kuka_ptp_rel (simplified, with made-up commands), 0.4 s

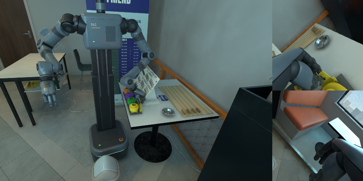R joints -37 47 -3 129 26 -46 18, 374 -369 990, -1 -2 -100, 100 9 -1, 34, tips 17 22 123, 26 72 125, 6 72 124, -13 40 67. L joints 4 40 -69 102 -2 -99 148, 324 240 839, 0 4 -100, -19 -98 -4, 0, tips 16 -37 123, 24 -54 124, 6 -53 124, -14 -42 57. Torso joints 867. Base. Camera 1210 -183 1484, -81 34 -48, 37 93 5

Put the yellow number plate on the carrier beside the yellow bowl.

R: GRIP(34.5)
L: GRIP(5.3)
L: SET_thumb({thumb_x -0.2, thumb_y 8.1, thumb_z 1.7})
L: SET_index({index_x 0.1, index_y -6.0, index_z 1.1})
L: SET_middle({middle_x 0.0, middle_y -6.7, middle_z 2.3})
L: SET_ring({ring_x -0.1, ring_y 1.0, ring_z 0.6})
